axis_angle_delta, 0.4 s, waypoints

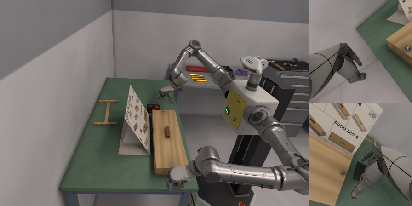R 550 -246 119, 1 0 -100, 98 -18 1, 71, tips 9 -10 133, 16 108 135, 7 47 80, -11 43 71. L 598 478 103, 0 0 -100, -100 8 0, 14, tips 15 -29 134, 16 -72 135, 7 -47 80, -11 -43 71. Base. Camera 799 1021 866, -12 -85 -51, -99 10 7

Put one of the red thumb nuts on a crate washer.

right position: 1.1 -2.5 -0.6; rotation: -0.01 0.03 -1.00 4.3; gripper: 5.3; thumb: 0.2 1.1 0.1; index: 0.0 -1.8 0.0; middle: 0.0 0.0 0.0; ring: 0.0 0.0 0.0
left position: 0.0 0.0 0.0; thumb: 0.0 0.1 -0.1; index: 0.0 0.0 0.0; middle: 0.0 0.0 0.0; ring: 0.0 0.0 0.0
base: 0.0 0.0 0.0
